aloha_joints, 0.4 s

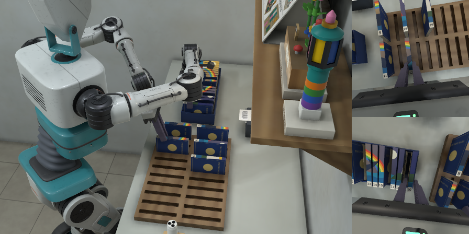R joints 90 17 -97 70 93 -84 100, 551 -88 97, 0 0 -100, -74 -67 0, 23. L joints 99 -14 -103 95 82 -66 65, 326 -191 101, 19 -22 -96, -74 -67 1, 14. Torso joints 322. Base. Camera -421 -1214 1191, 49 62 -62, 78 -63 -1
[1.725, -0.244, -1.799, 1.664, 1.426, -1.152, 1.135, 0.11, 1.579, 0.297, -1.692, 1.217, 1.617, -1.458, 1.750, 0.18, 0.322, 0.000, 0.000, 0.000]

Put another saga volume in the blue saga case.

[1.726, -0.245, -1.799, 1.664, 1.425, -1.152, 1.136, 0.00, 1.642, 0.339, -1.647, 1.239, 1.650, -1.539, 1.679, 0.18, 0.322, 0.000, 0.000, 0.000]
